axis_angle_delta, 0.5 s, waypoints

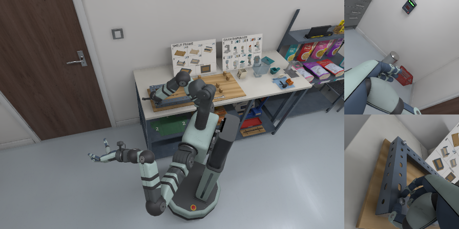R 448 -237 884, -1 1 -100, 19 -98 -1, 7, tips 16 29 89, 15 59 91, 6 37 59, -8 35 52. L 463 397 1181, 93 -38 -5, -34 -88 34, 81, tips 13 10 103, 18 -89 104, 3 -89 105, -11 -90 102. Base. Camera -39 751 2081, 22 -60 -77, -92 -39 4

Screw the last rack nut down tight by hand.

right position: 0.0 0.0 0.0; gripper: 0.0; thumb: -0.9 0.9 -0.1; index: 0.9 -0.9 -0.1; middle: 0.0 0.0 -0.1; ring: 0.0 0.0 -0.1
left position: 0.0 0.0 0.0; rotation: 1.00 0.00 0.00 0.1
base: 0.0 0.0 0.0
